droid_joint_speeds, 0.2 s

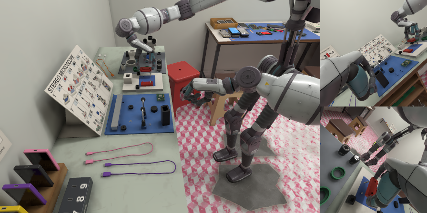R joints 59 47 -50 76 100 -106 -141, 628 -334 892, 11 30 -95, -93 36 1, 42, tips 20 15 153, 22 100 155, 9 56 79. L joints 35 59 -53 130 9 -40 51, 555 122 946, 37 -21 -91, -78 45 -42, 0, tips 24 -48 133, 28 -65 135, 9 -55 85. Torso joints 546. Base. Camera 881 694 1478, -24 -72 -65, -95 32 -1

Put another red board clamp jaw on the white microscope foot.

[0.10, 0.01, -0.20, -0.07, 0.03, -0.07, -0.25, 0.77, 0.000, 0.000, 0.000, 0.000, 0.000, 0.000, 0.000, 0.000, 0.000, 0.00, 0.00, 0.00, 0.00, 0.00, 0.00, 0.00, 1.00, 0.000, 0.000, 0.000, 0.000, 0.000, 0.000, 0.000, 0.000, 0.000, 0.001, 0.000, 0.000, 0.00]
